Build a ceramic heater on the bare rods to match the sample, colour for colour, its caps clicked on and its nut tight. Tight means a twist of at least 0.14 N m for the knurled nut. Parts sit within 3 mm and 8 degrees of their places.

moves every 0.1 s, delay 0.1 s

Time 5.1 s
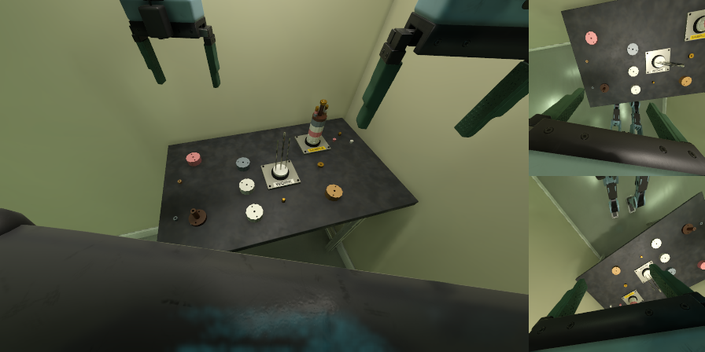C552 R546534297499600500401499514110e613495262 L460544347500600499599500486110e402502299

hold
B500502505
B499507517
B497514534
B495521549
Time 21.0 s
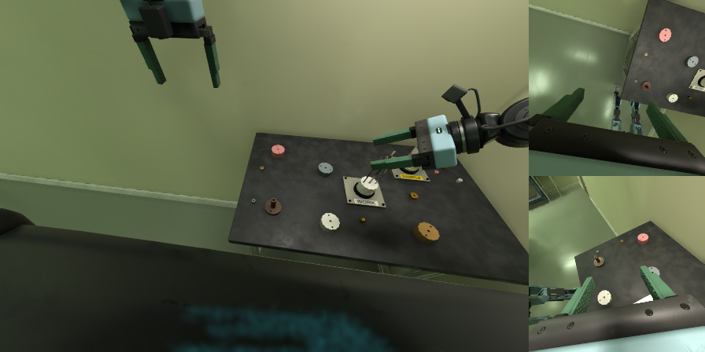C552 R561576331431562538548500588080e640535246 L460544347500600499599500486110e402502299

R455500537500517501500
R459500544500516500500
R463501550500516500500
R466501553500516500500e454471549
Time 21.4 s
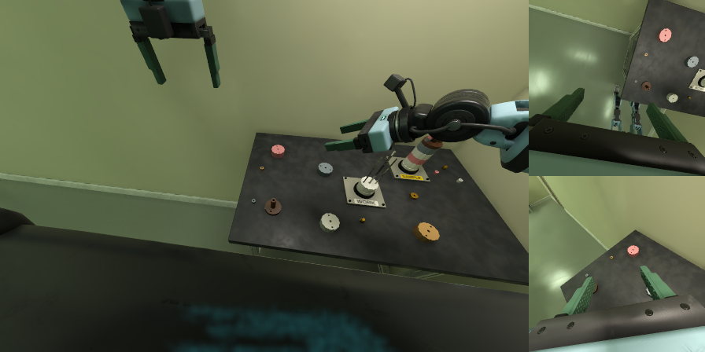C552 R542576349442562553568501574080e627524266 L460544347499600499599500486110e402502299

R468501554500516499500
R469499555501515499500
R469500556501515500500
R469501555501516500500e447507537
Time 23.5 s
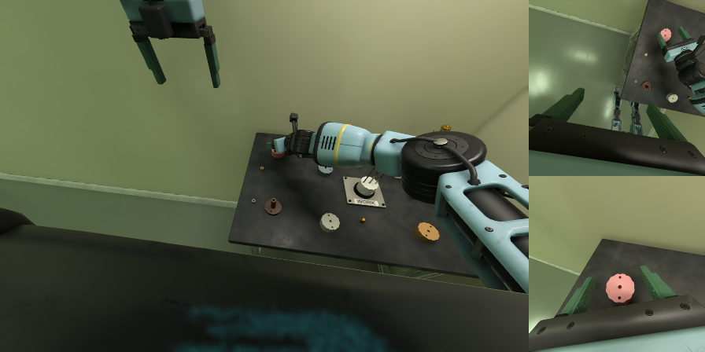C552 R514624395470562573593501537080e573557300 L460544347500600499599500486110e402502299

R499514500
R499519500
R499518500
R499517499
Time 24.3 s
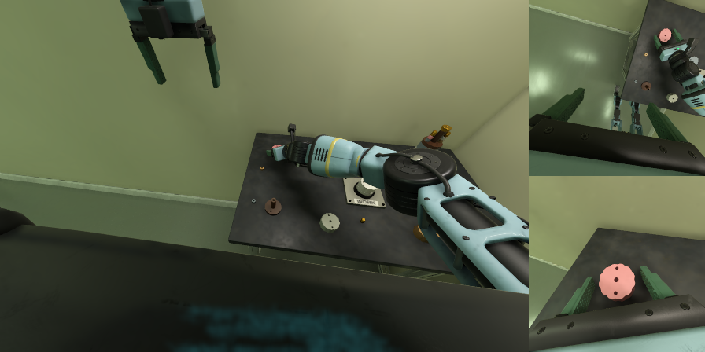C552 R514635395470562573593501537080e569565298 L460544347500600499599500486110e402502299

R500499500501500500460
R500500500501500500460
R501501500500500500460
R500500501500500500460
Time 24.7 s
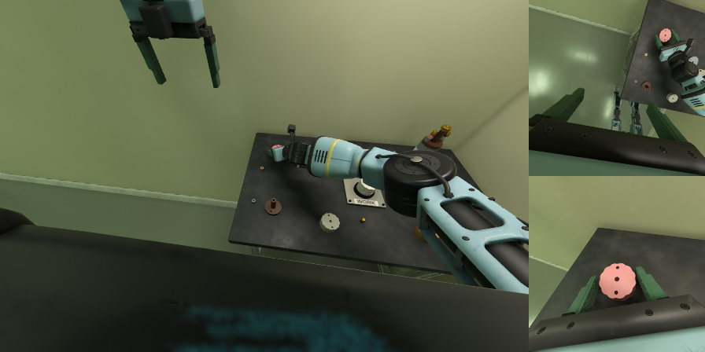C552 R514635395470561573593501537056e569566298 L460544347500600499599500486110e402502299

R500500500500500500490
R500500500500500500490
R500500500500500500490
hold
hold
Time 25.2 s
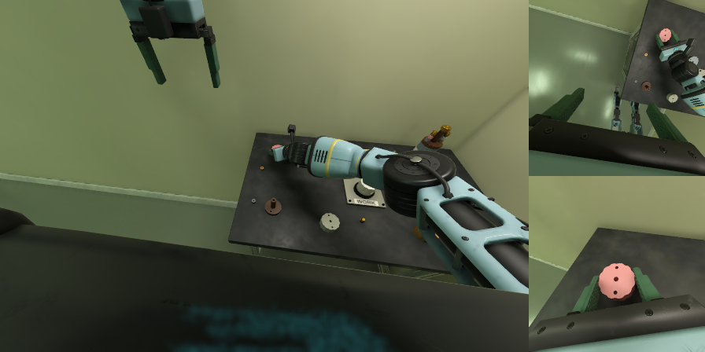C552 R514635395470561573593501537056e569566298 L460544347500600499599500486110e402502299

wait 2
R500493500
R500485500e505485504
R501470501
R500458500
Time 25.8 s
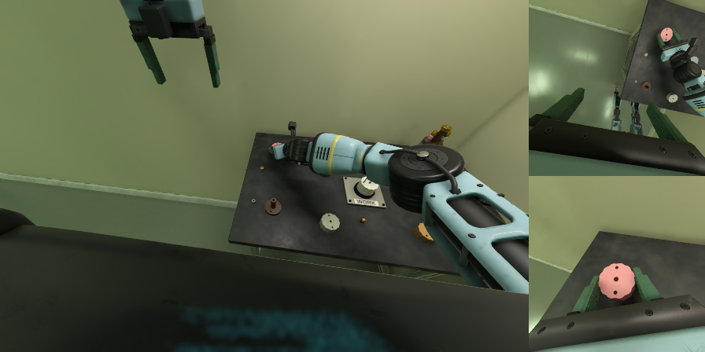C552 R514628395470561573593501537056e572560299 L460544347500600499599500486110e402502298

R500447500
R500444499e511456502
R500442500
R500441500
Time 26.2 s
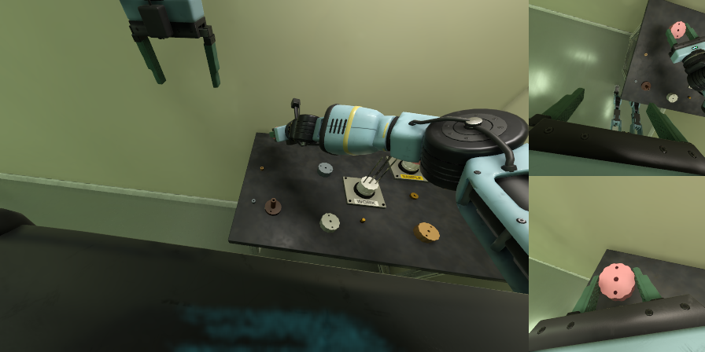C552 R514604395470561573593501537056e577542300 L460544347500600499599500486110e402502299

R501442499
R502443497500499500500e508462494
R507453488500495500500e516465491
R514466479500491500500e530474486
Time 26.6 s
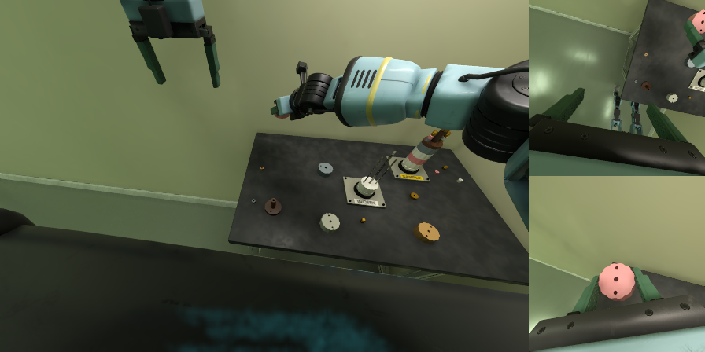C552 R515583394469561573592501539056e580530298 L460544347500600499599500486110e402502298

R522479467500486500500
R528490457499481500500
R531496451499479500500
R531498450500478500500
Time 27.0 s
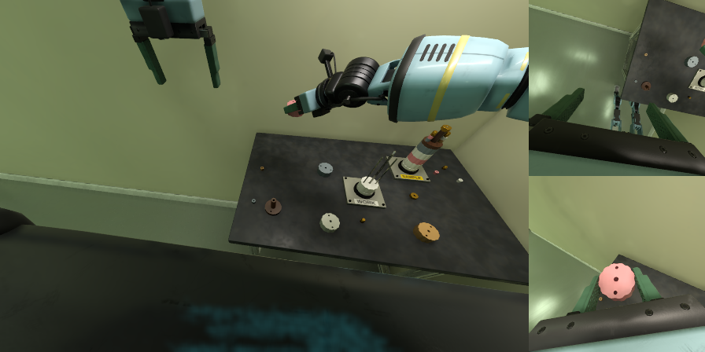C552 R527575376451562562579500562056e604522287 L460544347500600499599500486110e402502299

R531499449500478501500e558532464
R533500450500478501500e552540463
R538500453500477500500
R541501456500475500500
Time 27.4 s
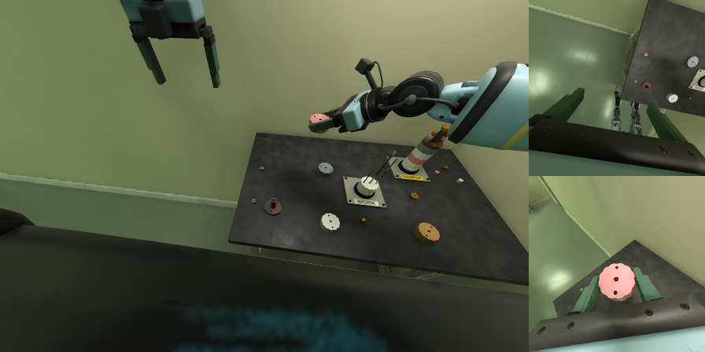C552 R541574354434561544555500583056e626535270 L460544347500600499599500486110e402502298

R545503460500475501500
R549505466499475501500
R553507474499475500500
R553508481500477500500
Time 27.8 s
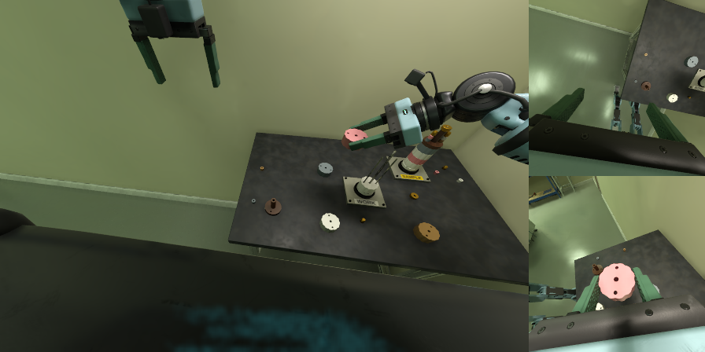C552 R562575339423561517521500598056e634544259 L460544347500600499599500486110e402502299

R547509489500480500500e499504501
R540508495500484500500
R528506499499489500500
R517506500499494500500
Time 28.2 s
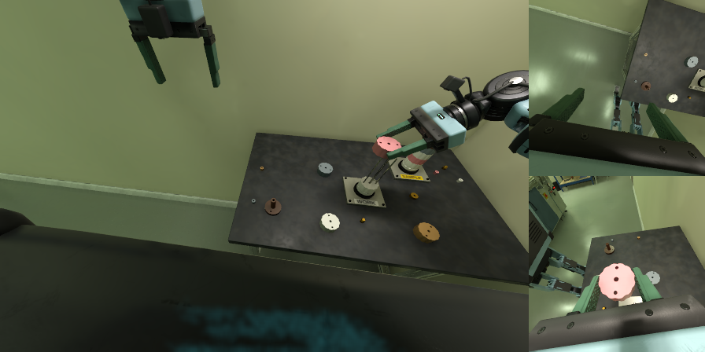C552 R579578336421561498497500600056e633546261 L460544347500600499599500486110e402502299

R508503500
R503502500
R501501500500500499500
hold
